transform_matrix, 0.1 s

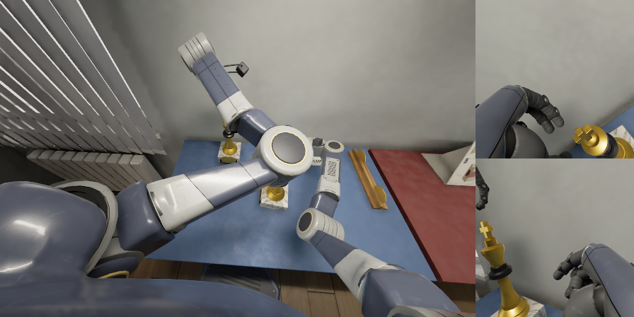R 611 5 959, -17 85 -50, 84 39 38, 39, tips 15 9 124, 15 84 125, 7 43 74, -10 40 66, -21 39 60. L 592 218 1112, 0 0 -100, -99 -14 0, 31, tips 16 -24 125, 24 -69 125, 6 -70 125, -10 -41 62, -21 -39 58. Base. Head 16 54. Camera 106 19 1474, 57 16 -81, 27 -96 0
right matrix: -0.515 0.839 -0.174 0.611 0.350 0.391 0.851 0.005 0.783 0.377 -0.495 0.959; gripper: 0.039; thumb: 0.015 0.009 0.124; index: 0.015 0.084 0.125; middle: 0.007 0.043 0.074; ring: -0.010 0.040 0.066; little: -0.021 0.039 0.060
left matrix: 0.136 -0.991 0.002 0.592 -0.991 -0.136 0.000 0.218 0.000 -0.002 -1.000 1.112; gripper: 0.031; thumb: 0.016 -0.024 0.125; index: 0.024 -0.069 0.125; middle: 0.006 -0.070 0.125; ring: -0.010 -0.041 0.062; little: -0.021 -0.039 0.058
base: 0.000 0.000 0.000
head: 0.271 0.934

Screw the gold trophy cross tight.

right matrix: -0.515 0.839 -0.174 0.611 0.351 0.392 0.851 0.005 0.782 0.377 -0.496 0.959; little: -0.021 0.039 0.059
left matrix: 0.137 -0.991 -0.001 0.560 -0.991 -0.137 0.001 0.247 -0.001 0.001 -1.000 1.128; ring: -0.010 -0.041 0.064; little: -0.021 -0.039 0.059
